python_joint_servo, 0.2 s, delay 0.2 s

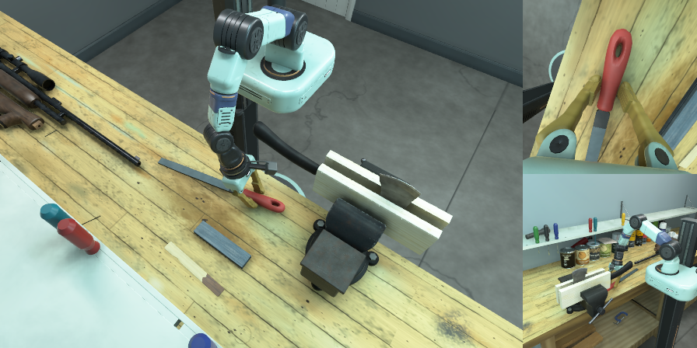R joints 82 55 103 37 32 -126, 169 -274 883, 30 11 -95, 19 -98 -5, 28. Torso joints 808. Camera 436 -593 1632, -33 43 -84, 80 59 -1
arm.servo_j([1.434, 0.958, 1.790, 0.640, 0.558, -2.192])
arm.gripper.move(0.028)
torso.move(0.808)

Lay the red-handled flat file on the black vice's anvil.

arm.servo_j([1.216, 0.925, 1.778, 0.048, 0.453, -1.433])
arm.gripper.move(0.042)
